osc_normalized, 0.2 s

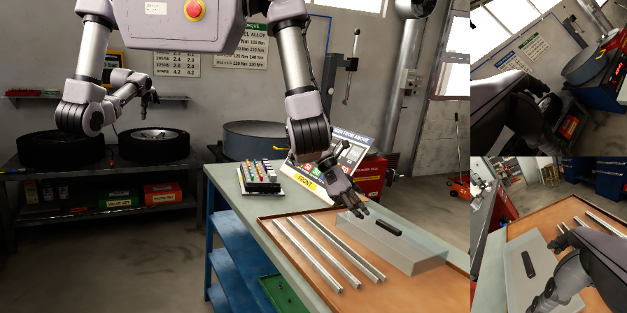R 146 -527 117, 10 -75 -66, -97 7 -23, 96, tips 15 -12 123, 26 106 124, 5 106 125, -11 40 66, -27 37 59. L 408 288 310, 47 8 -88, -88 10 -46, 96, tips 15 12 123, 26 -105 124, 5 -106 125, -16 -106 122, -40 -102 103. Base. Camera -771 -264 508, 94 15 -29, 17 -98 5

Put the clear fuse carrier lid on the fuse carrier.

[0.000, 0.000, 0.000, 0.000, 0.000, 0.000, -1.00, 0.000, 0.000, 0.000, 0.000, 0.000, 0.000, 0.000, 0.000, 0.000, 0.000, 0.000, 0.000, 0.000, 0.000, 0.000, 0.000, 0.000, 0.000, 0.000, 0.000, 0.000, -1.00, 0.000, 0.000, 0.000, 0.000, 0.000, 0.000, 0.000, 0.000, 0.000, 0.000, 0.000, 0.000, 0.000, 0.000, 0.000, 0.000, 0.000, 0.000]
